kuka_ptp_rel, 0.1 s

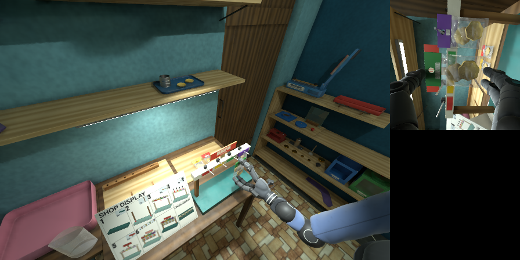R joints 61 75 -135 127 68 -6 -132, 581 -353 245, 93 37 -5, -5 -2 -100, 128, tips 0 -77 177, 15 73 178, -15 73 178. Torso joints 861. Base. Head -11 37. Camera 139 -25 910, 78 -14 -61, -18 -98 -1

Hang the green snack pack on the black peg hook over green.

PTP_REL {A1 -0.90, A2 -0.05, A3 1.74, A4 -0.33, A5 -0.82, A6 -0.30, A7 0.28}
GRIP(112.9)
